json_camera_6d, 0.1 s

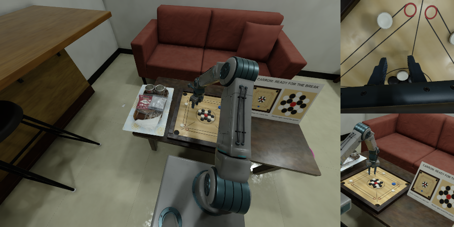R 193 -65 941, 0 58 81, 73 -55 40, 38. Base. Camera 1265, 0 -58 -82
{"arm": {"position": [0.193, -0.065, 0.941], "rotation": [-0.681, -0.596, 0.425, 0.732, -0.552, 0.399], "gripper": 0.038}, "base": [0.000, 0.000, 0.000]}

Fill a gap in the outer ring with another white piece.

{"arm": {"position": [0.162, -0.084, 0.955], "rotation": [-0.547, -0.681, 0.487, 0.837, -0.443, 0.320], "gripper": 0.038}, "base": [0.000, 0.000, 0.000]}
